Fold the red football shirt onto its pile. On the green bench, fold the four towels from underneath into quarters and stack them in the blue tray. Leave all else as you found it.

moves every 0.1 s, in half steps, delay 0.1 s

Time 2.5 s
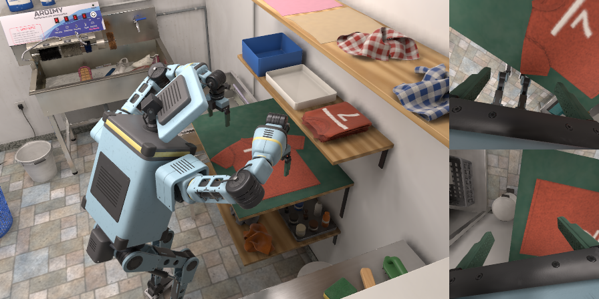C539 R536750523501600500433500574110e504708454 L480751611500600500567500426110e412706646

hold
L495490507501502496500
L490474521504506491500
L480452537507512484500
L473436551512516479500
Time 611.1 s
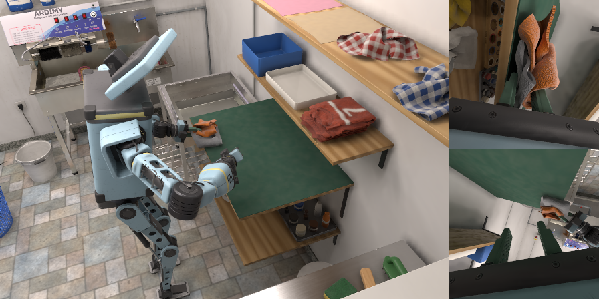C539 R492760561507541591414549485044e457710447 L451795646589536528534407511023e346771683

L502486502503500495531e492504490
L502482502503500493500e486506485
L502480502502500491529e486506485
L502480500e487506487
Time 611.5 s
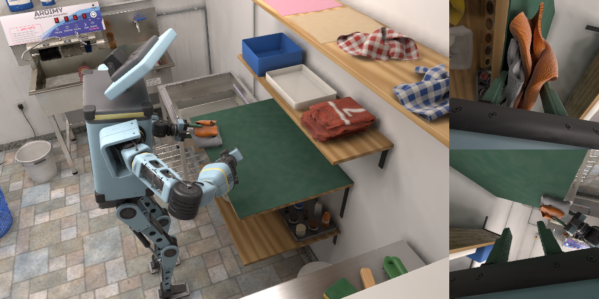C539 R492760561507540591414549485044e457710447 L452792646590532528531405509060e345771682

L500484500501500496521e489506486
L498482500e487506489
L494484499501500496513e485504487
L489486496501500494500e480502486
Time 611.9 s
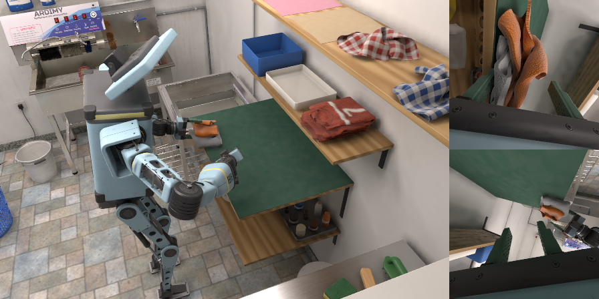C539 R492761562507541591414549485044e458710447 L452788646591529528528404509095e342772679

L487490495503500495500e478500484
L489496496502500498500
hold
hold
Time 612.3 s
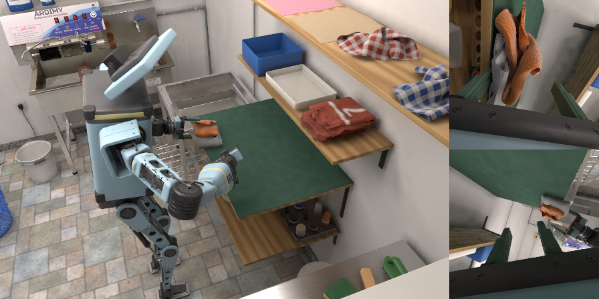C539 R492760561507540591414549485044e457710447 L449786645592526529524403508100e338773677

hold
hold
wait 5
R495502513499494494500 L491508498502500498507e482504482
R489506531497488488504 L482518494501500496508e462506466
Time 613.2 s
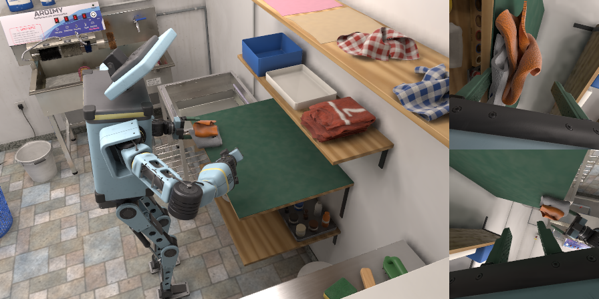C539 R492760562507541591415550484044e457710447 L449786645592525529524403508100e338772677

R480508550498482482500 L477524491501500496500e453506457
R477508561497478476500 L477522489501500496500e455504453
R476512567496476472500 L476524483501498496500e455504447
R476512567496474472504 L479522478501498496500e459504448
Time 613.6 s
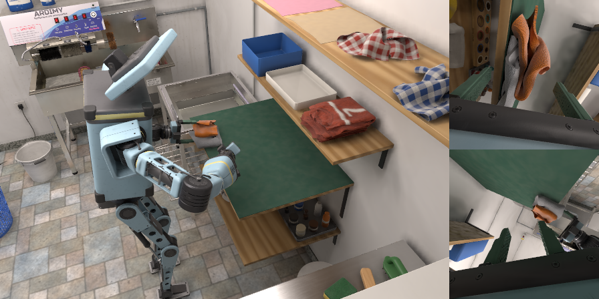C539 R488762573500542591426561471048e465710454 L444791643593522529521403507108e329774668

R474512565496474474500 L486512485502500498500e476502464
R474512565496474474500 L495506495
R476510567496474474500
R476512567496476472504
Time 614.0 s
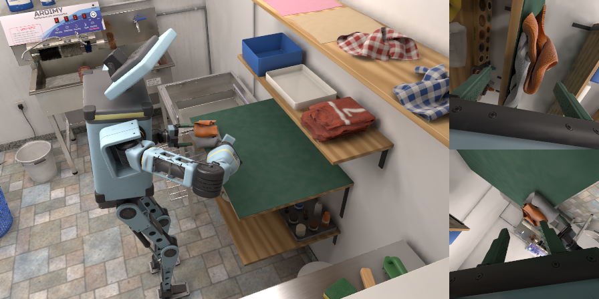C539 R482765587491545589447573457052e475709467 L442794640593521529520402506108e323774661

R474512565496476472500
R474510565496474474500
R476512565496474474500
R476512565496474474504
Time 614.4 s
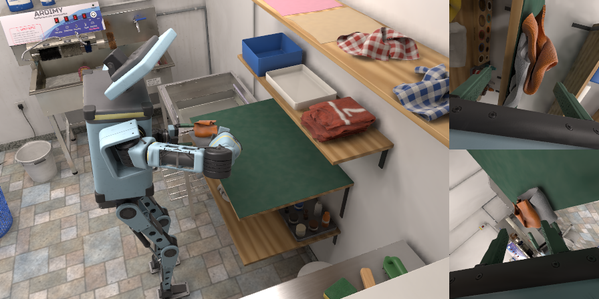C539 R477767602483551585471580447056e482705484 L442794640593521529520402506108e323774661

R476512565496476472500
R476512565496476472500
R478512564496474474500
R477512561497476476503
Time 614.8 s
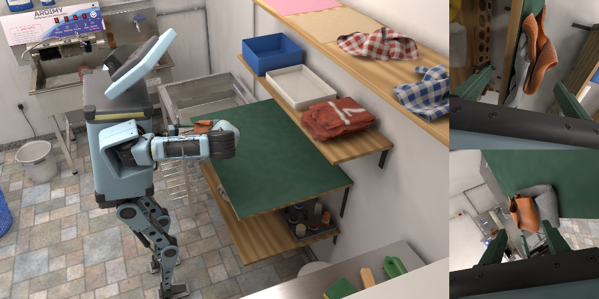C539 R472770616479557579499581442060e486701503 L442794640593521529520402506108e323774661

R480510550498482480500
R488506536498486484500
R494504520
R497500507500498498500
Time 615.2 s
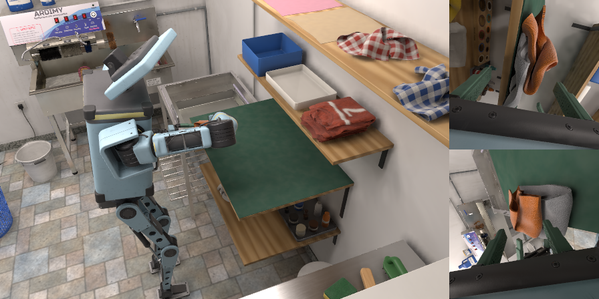C539 R468772626476561575518579441063e486700517 L442794640593521529520402506108e323774661

hold
hold
R496500509504496501507
R490498519509492504521
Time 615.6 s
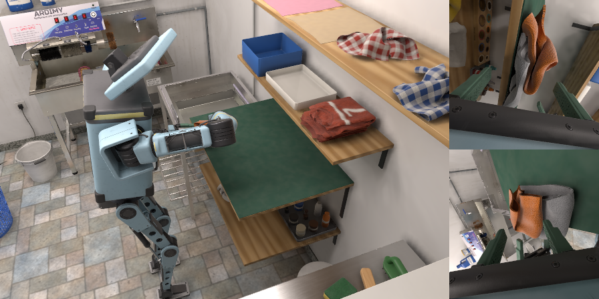C539 R468772626476561575518579442063e486699518 L442794640593521529520402506108e323774661

R484498530514488507500
R480494539520484508521
R479494542521484510500
R478494540521484510510
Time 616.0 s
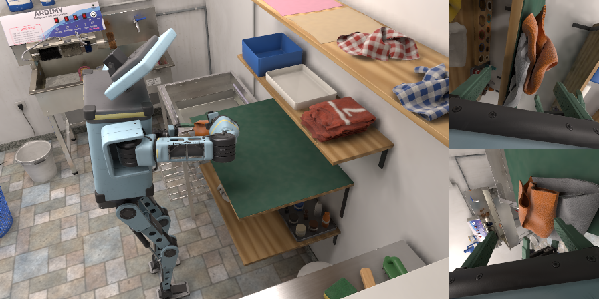C539 R464771633465551579520586453099e486716517 L442794640593521529520402506108e323774661

R477496542521484510500
R475500543519484510500
R474500541516486507500
R474502541512488506500
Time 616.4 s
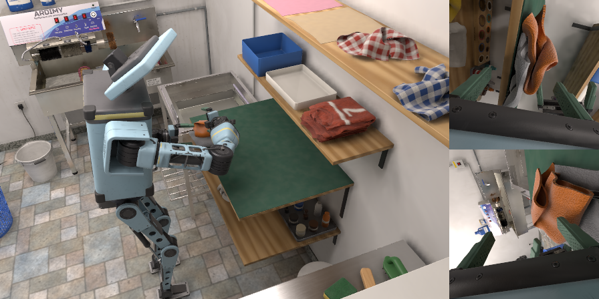C539 R459770642452536580518593469108e482735522 L442794640593521529520402506108e323774661

R472504541510490506500
R472506541507492505500
R477504534505494503500
R482500522503496503500
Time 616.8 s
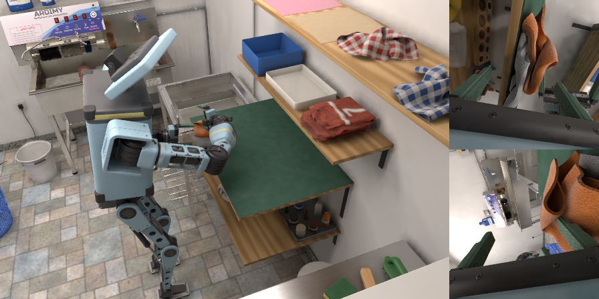C539 R454771651445529579517596476108e476743531 L442794640593521529520402506108e323774661

R492498512
hold
hold
hold
R499496506502502502500
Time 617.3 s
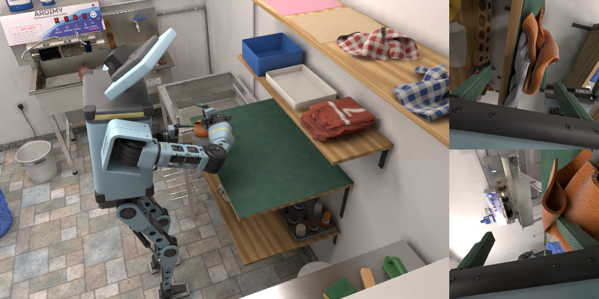C539 R452771653444528578516596477108e475745535 L442794640593521529520402506108e323774661

R501490514504504501500
R500482520504502501500
R500476520502500502500
R497474521502498502500
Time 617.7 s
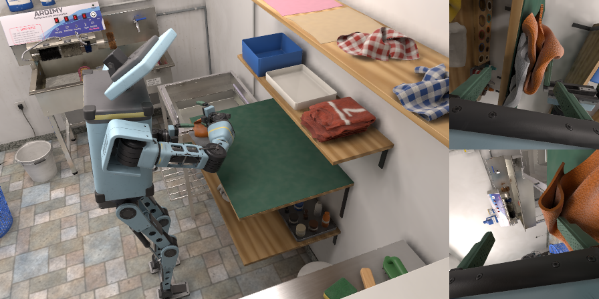C539 R452768656445525580514597480108e474745536 L442794640593521529520402506108e323774661

R491474523
R485478526500496500500
R484484528498496500500
R479496533498496498500
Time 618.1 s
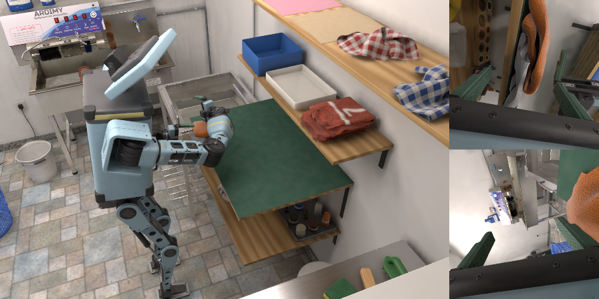C539 R450763662443524578514597480108e473742542 L442794640593521529520402506108e323774661

R475508536495496495500
R473516537492496494500
R473520535492498494500
R473524533492500494500
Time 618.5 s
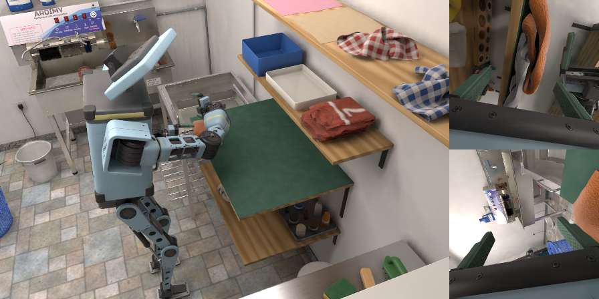C539 R445765669442529576518596477108e469739551 L442794640593521529520402506108e323774661

R474522532493502495500
R478516530
R482510522
R490504512
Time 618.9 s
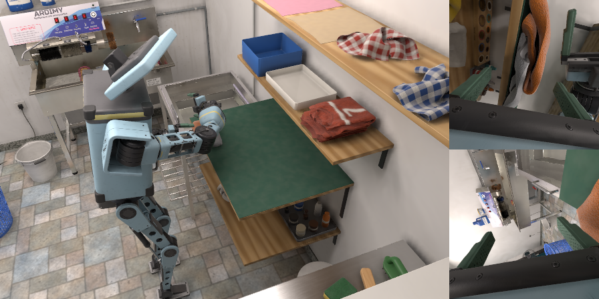C539 R440769676443534575520594473108e464738559 L442794640593521529520402506108e323774661

R497500505500500498500
hold
R500500500
R502500498500500500495
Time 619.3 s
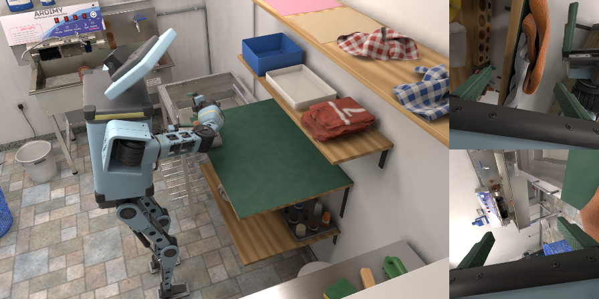C539 R439769677443534575521594473108e463738561 L442794640593521529520402506108e323774661

R510496490498504498500
R522490479495506497487
R535488465493510495500
R543486455490514494494
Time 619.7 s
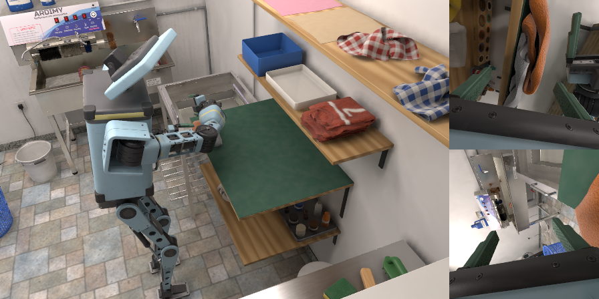C539 R442768674446537576522593470093e466736558 L442794640593521529520402506108e323774661

R543488447490514494500
R539494444490512494495
R536502443491510496500
R536506441489510496495
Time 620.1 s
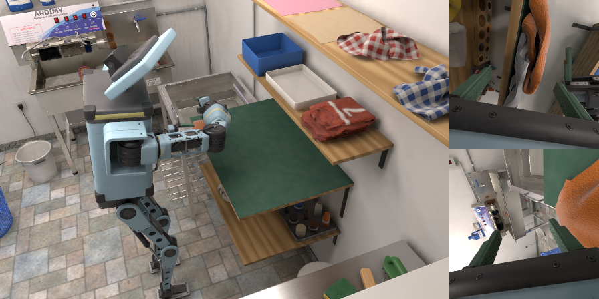C539 R451766662456545578522589461082e476727546 L442794640593521529520402506108e323774661

R535510439488510494500
R533508439490510494495
R533510437489510496500
R533510437489510496495
